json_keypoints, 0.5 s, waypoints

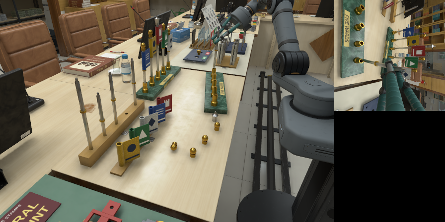R 492 -397 228, 61 51 -61, 12 70 70, 18. Base. Camera 293 848 535, 30 -80 -52, -93 -36 0
{"arm": {"points": [419.0, -457.3, 301.4, 489.6, -410.0, 214.5, 494.3, -383.0, 241.5]}, "base": [0.0, 0.0, 0.000]}

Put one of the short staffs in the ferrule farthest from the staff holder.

{"arm": {"points": [418.9, -457.2, 291.9, 489.9, -408.1, 206.9, 493.9, -384.9, 230.1]}, "base": [0.0, -0.2, 0.000]}
